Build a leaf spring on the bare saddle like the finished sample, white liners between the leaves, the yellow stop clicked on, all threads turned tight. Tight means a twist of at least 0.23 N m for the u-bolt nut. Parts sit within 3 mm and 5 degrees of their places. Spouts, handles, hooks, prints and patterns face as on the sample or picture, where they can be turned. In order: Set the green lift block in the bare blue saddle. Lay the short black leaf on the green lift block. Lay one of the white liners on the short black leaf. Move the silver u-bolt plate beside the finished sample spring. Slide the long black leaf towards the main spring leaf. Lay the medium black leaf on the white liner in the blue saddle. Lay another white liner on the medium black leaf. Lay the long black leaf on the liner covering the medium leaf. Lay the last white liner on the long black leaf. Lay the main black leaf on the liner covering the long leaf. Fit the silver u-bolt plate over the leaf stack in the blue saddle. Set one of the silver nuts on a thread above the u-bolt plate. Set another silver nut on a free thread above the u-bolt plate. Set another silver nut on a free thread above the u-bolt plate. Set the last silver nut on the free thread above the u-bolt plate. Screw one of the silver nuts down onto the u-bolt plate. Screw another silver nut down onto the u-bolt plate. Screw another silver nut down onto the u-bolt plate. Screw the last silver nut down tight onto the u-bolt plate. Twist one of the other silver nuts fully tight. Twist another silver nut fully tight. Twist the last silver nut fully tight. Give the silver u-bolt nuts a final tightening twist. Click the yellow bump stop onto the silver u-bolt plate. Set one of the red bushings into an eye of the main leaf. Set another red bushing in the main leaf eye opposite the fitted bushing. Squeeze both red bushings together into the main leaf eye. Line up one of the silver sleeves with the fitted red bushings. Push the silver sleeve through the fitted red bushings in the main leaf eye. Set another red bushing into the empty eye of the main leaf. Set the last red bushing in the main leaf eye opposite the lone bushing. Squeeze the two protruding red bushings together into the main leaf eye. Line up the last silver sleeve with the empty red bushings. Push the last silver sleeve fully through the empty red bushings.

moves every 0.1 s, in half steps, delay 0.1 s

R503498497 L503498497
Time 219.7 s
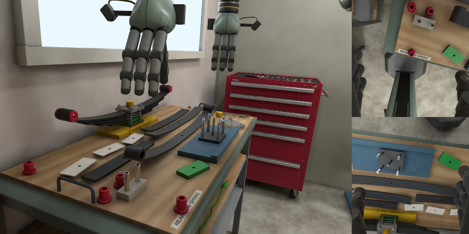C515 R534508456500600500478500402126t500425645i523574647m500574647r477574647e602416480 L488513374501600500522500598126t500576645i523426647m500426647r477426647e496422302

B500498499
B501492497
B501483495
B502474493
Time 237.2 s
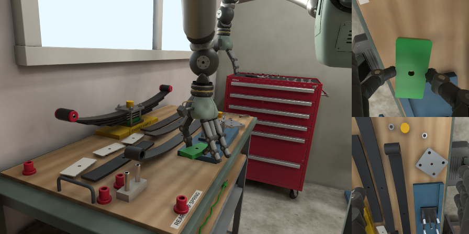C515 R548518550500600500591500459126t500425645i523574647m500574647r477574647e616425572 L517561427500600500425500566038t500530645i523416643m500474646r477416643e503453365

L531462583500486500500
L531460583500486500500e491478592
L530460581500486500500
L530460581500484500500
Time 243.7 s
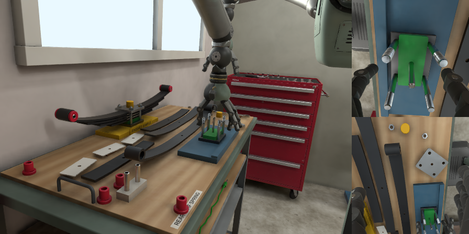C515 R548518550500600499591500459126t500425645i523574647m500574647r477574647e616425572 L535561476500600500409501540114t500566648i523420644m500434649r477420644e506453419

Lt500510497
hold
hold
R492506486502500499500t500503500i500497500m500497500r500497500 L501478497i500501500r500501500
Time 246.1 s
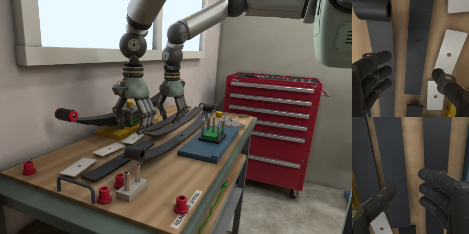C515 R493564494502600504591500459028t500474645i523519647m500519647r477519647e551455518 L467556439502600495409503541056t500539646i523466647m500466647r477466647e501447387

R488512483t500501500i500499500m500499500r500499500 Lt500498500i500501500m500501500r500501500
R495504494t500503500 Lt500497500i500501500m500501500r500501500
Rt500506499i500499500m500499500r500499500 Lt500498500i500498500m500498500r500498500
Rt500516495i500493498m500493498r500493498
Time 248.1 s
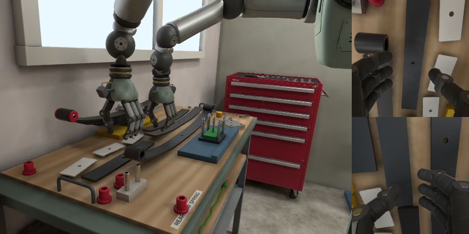C515 R483566474502600504591500458022t500479645i523519646m500519646r477519646e542457497 L458556422501600495409503542051t500536645i523467647m500467647r477467647e492447369

B501544499
R506498508 B501534499
B501520499
hold
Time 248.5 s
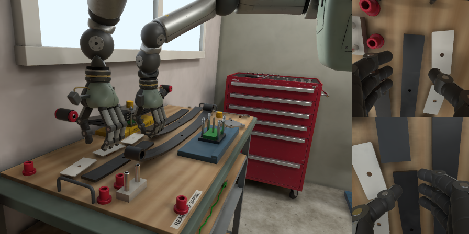C515 R476566460502600505591500458022t500479645i523519646m500519646r477519646e536457484 L451556407501600496409503542051t500536645i523467647m500467647r477467647e485447356

hold
hold
hold
hold
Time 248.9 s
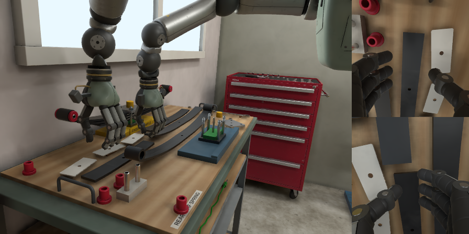C515 R477566462502600504591500458022t500479645i523519646m500519646r477519646e536457484 L452555410501600495409503542051t500536645i523467647m500467647r477467647e485447356

hold
hold
hold
hold
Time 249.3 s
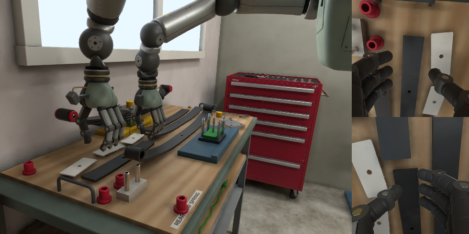C515 R476566461502600504591500458022t500479645i523519646m500519646r477519646e536457484 L452556408501600495409503542051t500536645i523467647m500467647r477467647e485447356

hold
L502518495
L500536491
L501544493
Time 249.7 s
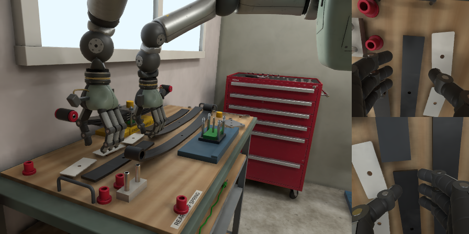C515 R477566461502600504591500458022t500479645i523519646m500519646r477519646e536457484 L452559408501600495409503542051t500536645i523467647m500467647r477467647e485448356

L502538499
L503522501
L504506500
hold
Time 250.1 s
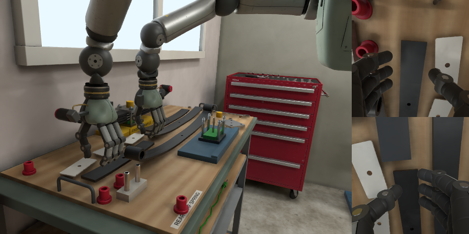C515 R476566461502600504591500458022t500479645i523519646m500519646r477519646e536457484 L451566407501600495409503542051t500536645i523467647m500467647r477467647e484453357

hold
R502506499 L503502501498498501500
R499514498498500501500 L502508504
R497524497496500502500 L502514505496500502500e499524516
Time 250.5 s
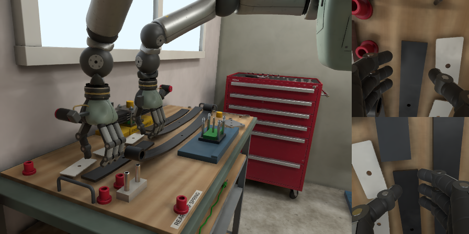C515 R476567461502600504591500458022t500479645i523519646m500519646r477519646e536459483 L451567407501600494409503541051t500536645i523467647m500467647r477467647e484454358

R494530496495500502500 L502516505497500503500e499528512
R496532495495498502500 L503512503e501520513
R496528495e500540487 L503506501498500501500e501512513
R498520496499500503500
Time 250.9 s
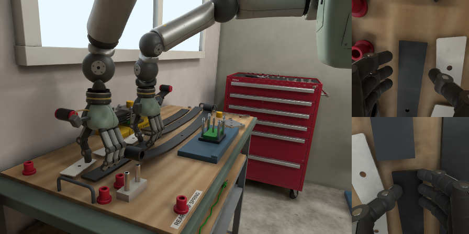C515 R474574460500600501591500459022t500479645i523518646m500519646r477519646e536464481 L451570408500600493409503541051t500536645i523467647m500467647r477467647e484458359

R503516497498500501500
R504516498i500501501 L500496504
hold
hold
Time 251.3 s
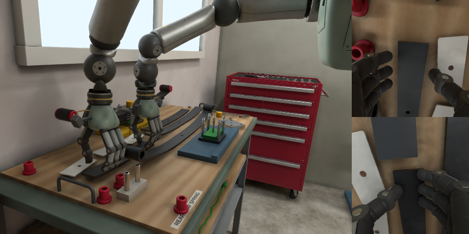C515 R474574460500600501591500459021t500479644i523519646m500519646r477519646e536466481 L452570408500600492409503541051t500536645i523467647m500467647r477467647e484458360

Ri500502501
Rt500503499i500499500m500499500r500499500
Rt500507498i500498500m500497499r500497499
Rt500509497i500497499m500496499r500496499 L500498500
R504514498498500501500i500497500 L497498499
hold
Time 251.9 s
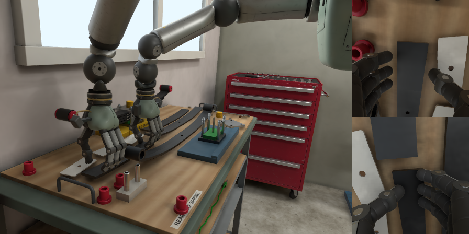C515 R474574460500600500591500459013t500485642i523516644m500516645r477517645e536466481 L452570408500600492409503541051t500536645i523467647m500467647r477467647e484458360

Rt500501500
Rt500492503i500505503m500504502r500504502
Ri500507504m500506503r500504503
Rt500492503i500507504m500506503r500505503 L503502501498500501500
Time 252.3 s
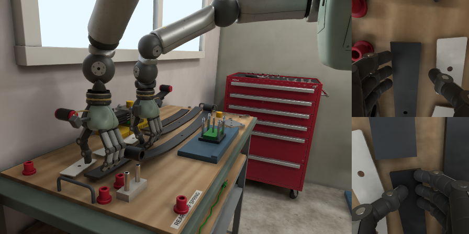C515 R474574460500600500591500459012t500486643i523515644m500516645r477516645e536466481 L451570408500600492409503541051t500536645i523467647m500467647r477467647e484458360

Rt500493503i500507504m500506503 L505508498495498502500
Rt500494502i500507503m500506502r500504502 L506512495495498502500
Rt500494502i500508503m500506502r500504502 L503512497
Rt500494502r500504502 L501510497
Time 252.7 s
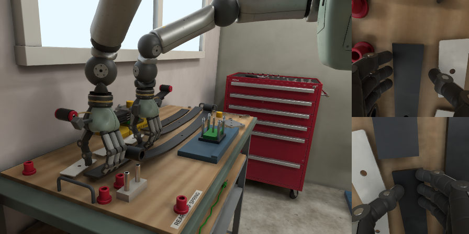C515 R473574460500600500591500459018t500481644i523517646m500518646r477518646e536466481 L452572407499599490408503540051t500536645i523467647m500467647r477467647e485460361

Rt500494502i500508503m500506502
Ri500509503r500504502
Rt500494502 Lt500498500i500502500m500502500r500502500
Rt500494501r500504501 Lt500495500i500505500m500505500r500505500
Ri500509502 Lt500495500
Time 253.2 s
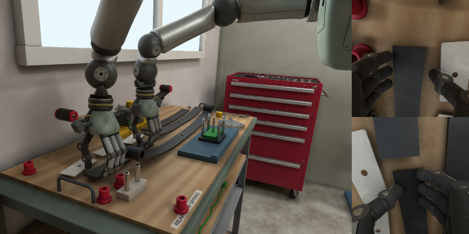C515 R473574460500600500591500459021t500480645i523517646m500519647r477519647e536466482 L452573407499599490408503540050t500535645i523467647m500468647r477467647e485460361

Rt500496501i500510503 Lt500494500i500505500m500505500r500505500
Rt500502499m500505501r500504501 Lt500494500i500505500m500505500r500505500
Rt500504499 Lt500494500i500505500m500505500r500505500
Lt500497500i500505500m500505500r500505500
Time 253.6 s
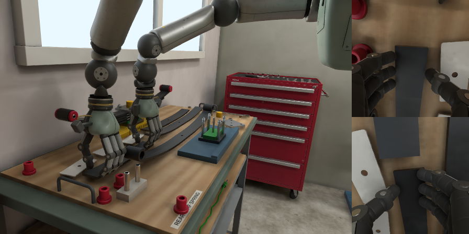C515 R473574460500600500591500459026t500476646i523519646m500520647r477519647e536466481 L452573407499599490408503540039t500529645i523473647m500473647r477473647e485460361

Ri500509503 Lt500494498i500502499m500502499r500502499
Li500501499m500501499
Lt500493498i500502499m500503499r500503499
Rm500503501 Lt500494499i500503500
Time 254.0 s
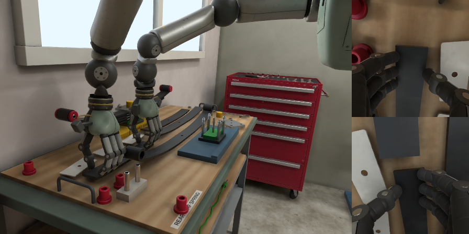C515 R473574460500600500591500459023t500479645i523519646m500520647r477520647e536466481 L452573407499599490408503540031t500525644i523476646m500476646r477475646e485460361

Lt500494499m500503500r500504500
Li500503500m500503500
R508514498t500498500i500512503m500505501r500505501 Lt500496499
R508504498t500495500i500517503m500510501r500510501 Lt500500499i500499500m500499500r500499500
R508488498t500491500i500522503m500514501r500514501 L503496501t500508500i500494500m500494500r500493500
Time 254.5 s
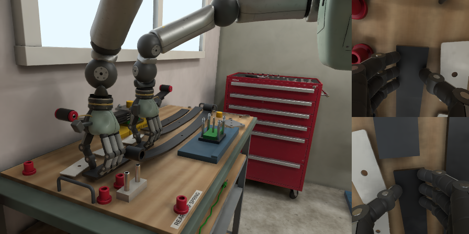C515 R473574460500600500591500459025t500478645i523519646m500521647r477521647e536466481 L452573407499599490408503540027t500522644i523477646m500477646r477478646e485460361

R508468498t500489500i500526501m500517500r500515500 L503480501t500513501i500490500m500490500r500490500
R506454499t500490500i500514499m500508499r500507499 L503462501m500491500r500491500
R504456500i500499498m500502499r500502499 L505460502
R504472500i500492499m500497500 L505466502m500497500
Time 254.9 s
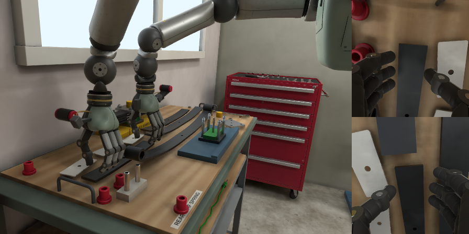C515 R473567459500600500591500459050t500468645i523542648m500536647r477535647e536460485 L451568407499599490408503540046t500532645i523468646m500469646r477469646e484456359

R503486501i500492499m500498500r500499500 L504482500i500499500
R503496501
Lt500501500
Ri500499500 L503498501
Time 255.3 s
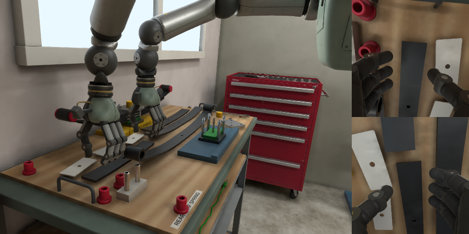C515 R474564459500600500591500459050t500465645i523534646m500534647r477534647e536459485 L452565407499599490408503540050t500534645i523467646m500467646r477467646e484455359

hold
hold
hold
L504498500
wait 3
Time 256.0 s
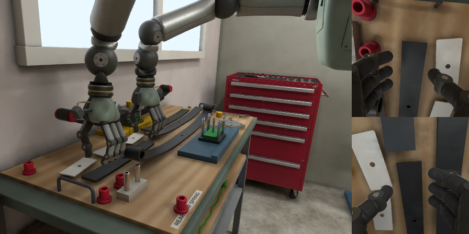C515 R474565459500600500591500459050t500465645i523533646m500534647r477534647e536459485 L452565407499599490408503540050t500535645i523467646m500467646r477467646e484455359

R502502499505500498500t500504500i500497500m500496500r500496500 L502500499505500498500
R501506497509498496500t500507500i500493500m500493500r500493500 L500502496511500495500
R502504495t500510500i500490500m500490500r500490500
Rt500511500i500489500m500489500r500489500
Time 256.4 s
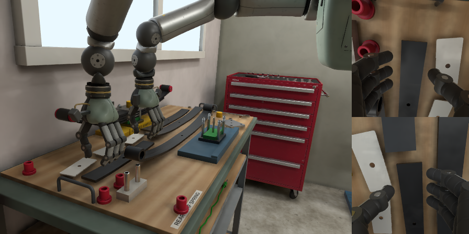C515 R473566459502600504591500460039t500471645i523528646m500528647r477528647e535460480 L452565406501600495409503540050t500535645i523467646m500467646r477467646e484456355

Rt500505499i500498500m500497500r500497500 L503500503
R504498505500500500500t500517495i500492498m500491498r500491498
Rt500502500i500498500m500498500r500497500
Rt500503499m500497499r500497499
